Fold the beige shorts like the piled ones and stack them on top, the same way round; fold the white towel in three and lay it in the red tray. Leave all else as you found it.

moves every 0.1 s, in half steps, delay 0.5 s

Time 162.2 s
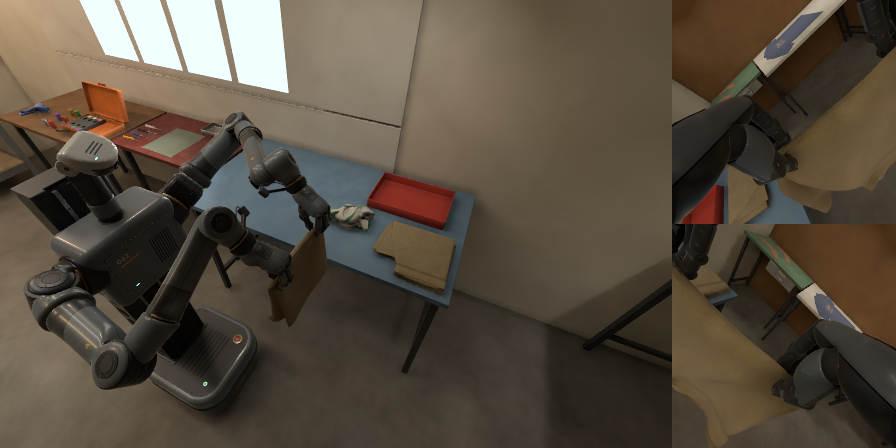C544 R463666360508600498596492474004t515533623i524554625m506553626r487550622e387669308 L483666405507600496416508554003t518467624i524446625m506448626r487452621e411631497

B527500500
L502498501 B531500500
B535500500
B540500499
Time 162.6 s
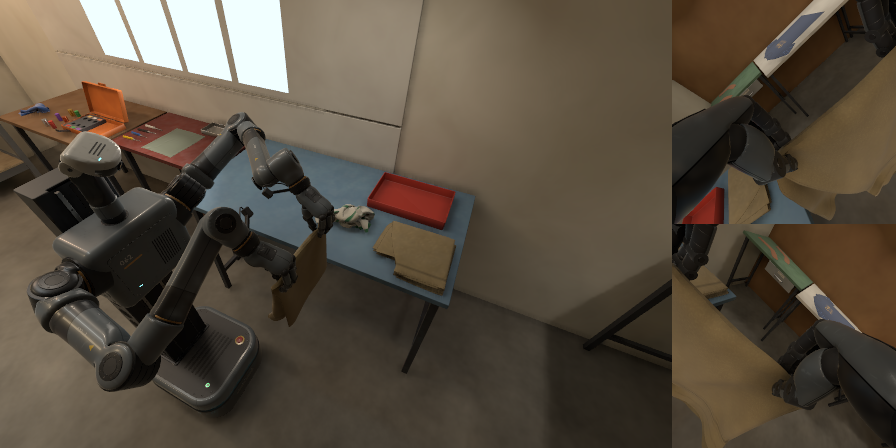C544 R467666359508600498596492474004t515533623i524554625m506553626r487550622e390669307 L486666403507600496416508554003t518467624i524446625m506448626r487452621e414631496

B544500499
B547500500
B551500500
R501498498 B554500500
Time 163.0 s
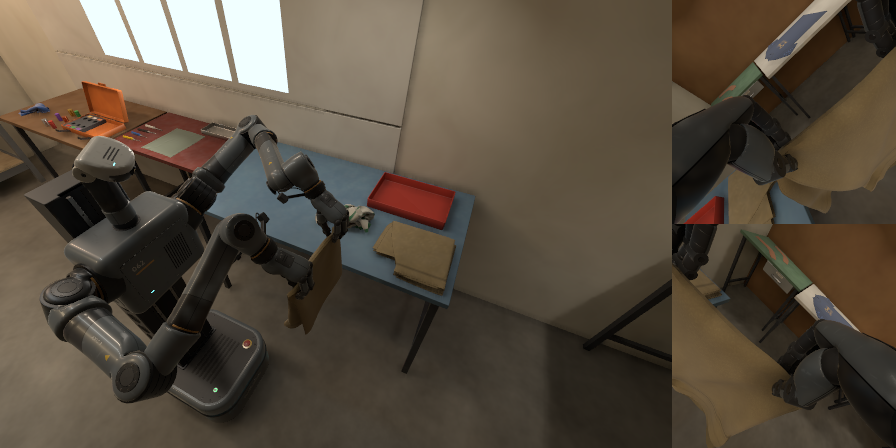C544 R478666353508600498596492474004t515533623i524554625m506553626r487550622e401669302 L498666398507600496416508554003t518467624i524446625m506448626r487452621e425631491

B557500499
B560500499
B563500499
B565500500
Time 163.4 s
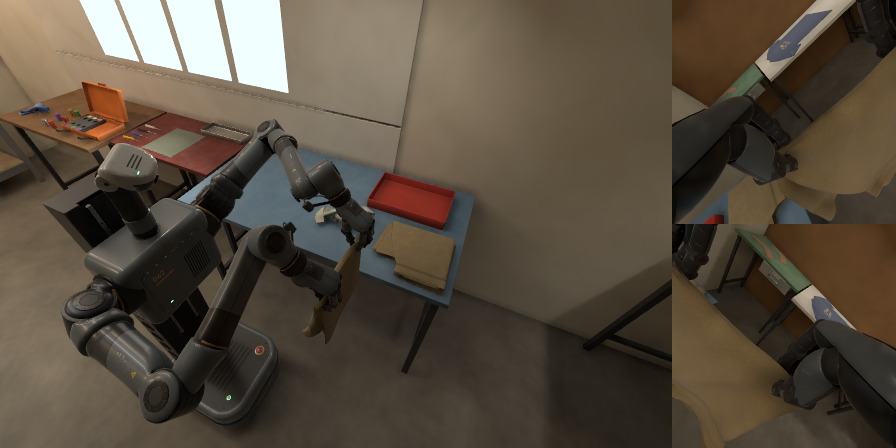C544 R496666345508600498596492474004t515533623i524554625m506553626r487550622e418669294 L516666390507600496416508554003t518467624i524446625m506448626r487452621e442631483

B567500500
B569500500
B570500499
B572500499
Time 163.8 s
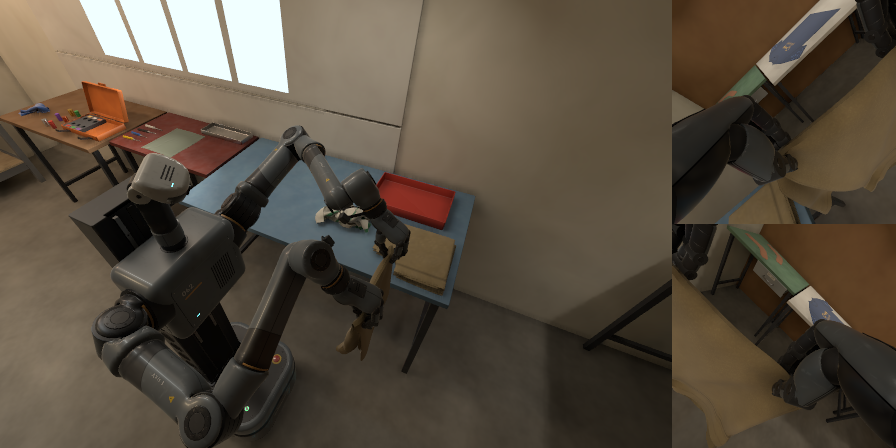C544 R520666334508600498596492474004t515533623i524554625m506553626r487550622e441669283 L539666379507600496416508554003t518467624i524446625m506448626r487452621e465631472

B572500499
B573500500
B573500500
B573500500
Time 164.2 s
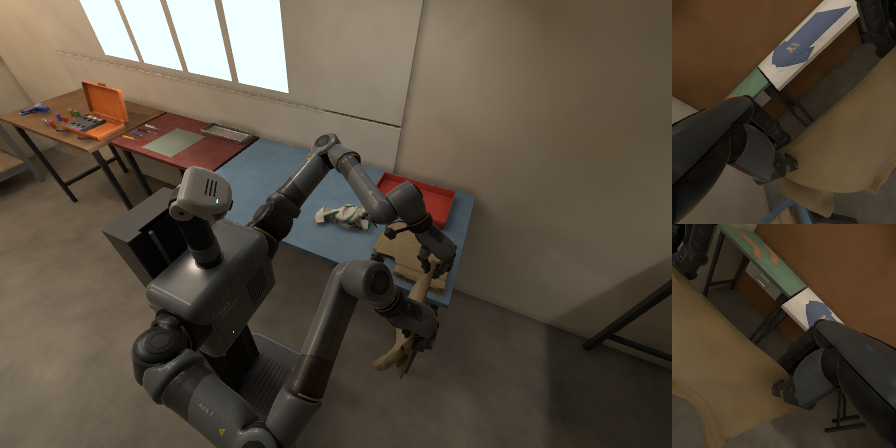C544 R547666321508600498596492474004t515533623i524554625m506553626r487550622e468669271 L567666366507600496416508554003t518467624i524446625m506448626r487452621e492631460

B573500499
B572500499
B571500499
B570500500
